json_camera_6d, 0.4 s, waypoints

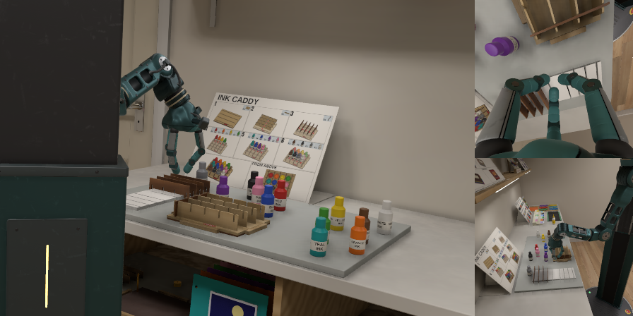R -141 22 1516, -7 98 16, -99 -5 -15, 17, tips 0 -17 152, 15 8 152, -15 8 152. Base. Camera 405, 7 -98 -17
{"arm": {"position": [-0.141, 0.022, 1.516], "rotation": [0.144, 0.172, -0.975, -0.987, -0.046, -0.154], "gripper": 0.017, "thumb": [0.000, -0.017, 0.152], "index": [0.015, 0.008, 0.152], "middle": [-0.015, 0.008, 0.152]}, "base": [0.000, 0.000, 0.000]}

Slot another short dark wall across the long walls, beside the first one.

{"arm": {"position": [-0.161, 0.012, 1.567], "rotation": [0.598, 0.173, -0.782, -0.798, 0.047, -0.600], "gripper": 0.018, "thumb": [0.000, -0.017, 0.153], "index": [0.014, 0.009, 0.152], "middle": [-0.015, 0.009, 0.152]}, "base": [0.000, 0.000, 0.000]}
